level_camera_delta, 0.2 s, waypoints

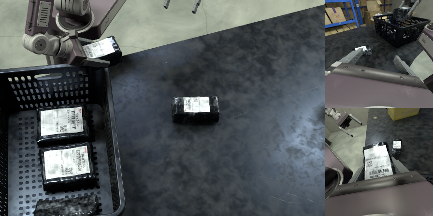R -146 1386 1084, 72 61 33, 42 -1 -91, 79. L 142 1441 1375, -29 38 -88, -88 24 40, 110. Camera 1711, 4 85 53, 100 -5 0

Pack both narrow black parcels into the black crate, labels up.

R458509463499514500495 L500500500500500500500
